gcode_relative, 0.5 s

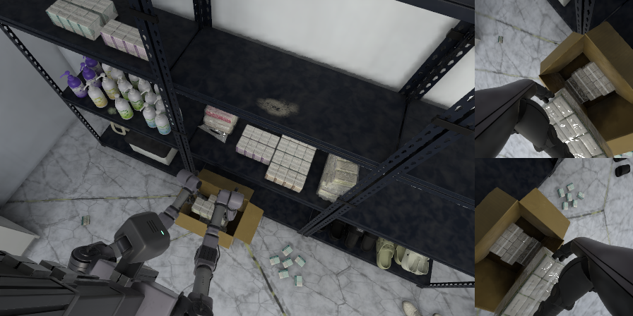R 533 -75 553, -16 72 -67, -17 -69 -70, 96, tips 15 -12 123, 25 98 126, 5 106 125, -11 40 66, -27 37 59. L 532 69 553, -15 -76 -63, 18 -65 74, 96, tips 15 12 123, 26 -108 123, 5 -107 126, -11 -40 66, -27 -38 59. Base. Camera 171 -276 2152, 40 15 -91, 41 -91 3

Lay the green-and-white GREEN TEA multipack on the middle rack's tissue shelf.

T1 G91 G1 X-0.1 Y0.0 Z52.2 A0.0 B0.1 C-0.1 S96.0
T2 G91 G1 X-0.2 Y0.1 Z51.8
